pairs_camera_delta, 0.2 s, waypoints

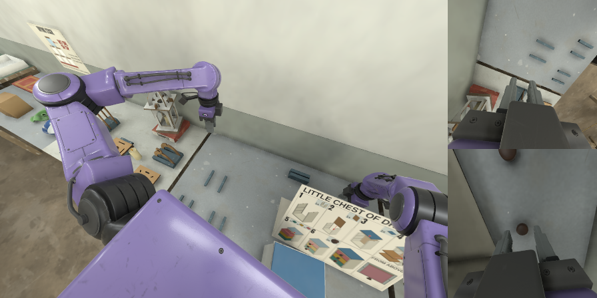R 564 251 709, 0 58 81, 43 -73 52, 44. L -51 -90 610, 0 58 82, -21 80 -56, 24. Base. Camera 770, 0 -58 -81

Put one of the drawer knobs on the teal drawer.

R: position x=+2 y=+14 z=+18 rotation rx=+0.1 ry=+0.0 rz=-0.1 | L: position x=+0 y=+0 z=+0
